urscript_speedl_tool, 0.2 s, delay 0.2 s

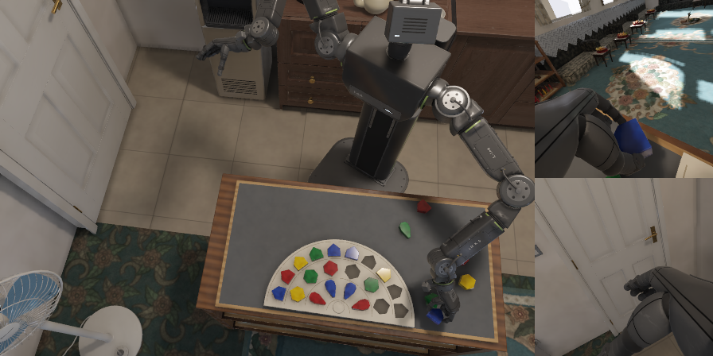R -234 1102 889, -59 53 -61, -69 6 72, 81, tips 13 -10 103, 18 89 104, 3 90 105, -11 90 102, -24 88 86. L 468 1485 178, -30 89 -34, -74 0 67, 25, tips 12 -13 105, 13 -65 105, 6 -37 53, -8 -34 49, -18 -34 44. Base. Camera 1570, -4 91 41, 100 5 0

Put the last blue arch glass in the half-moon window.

speedl(in_tool([0.000, 0.000, 0.000, 0.00, 0.00, 0.00]), a=5) # right
rq_move(0) # right
set_thumb([0.000, 0.000, 0.000]) # right
set_index([0.000, 0.000, 0.000]) # right
set_middle([0.000, 0.000, 0.000]) # right
set_ring([0.000, 0.000, 0.000]) # right
set_little([0.000, 0.000, 0.000]) # right
speedl(in_tool([0.094, 0.085, 0.057, -0.51, -0.02, 1.04]), a=5) # left
rq_move(223) # left
set_thumb([0.000, 0.000, 0.000]) # left
set_index([0.000, 0.000, 0.000]) # left
set_middle([0.000, 0.000, 0.000]) # left
set_ring([0.000, 0.000, 0.000]) # left
set_little([0.000, 0.000, 0.000]) # left
set_base([0.000, 0.000, 0.00])
